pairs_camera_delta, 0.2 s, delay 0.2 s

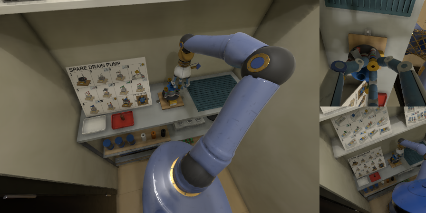R 118 -123 733, -1 58 81, -19 80 -57, 19, tips 0 -17 146, 15 10 146, -15 10 146. Base. Head -11 55. Camera 674, 0 -58 -81

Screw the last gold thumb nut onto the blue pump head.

position x=+2 y=+0 z=+0 rotation rx=-0.4 ry=+30.1 rz=+42.1 grip=-15 thumb thumb_x=+0 thumb_y=+11 thumb_z=-5 index index_x=-15 index_y=-9 index_z=-8 middle middle_x=+17 middle_y=-8 middle_z=-9 | base forward=+0 left=+0 turn_left=+0.0
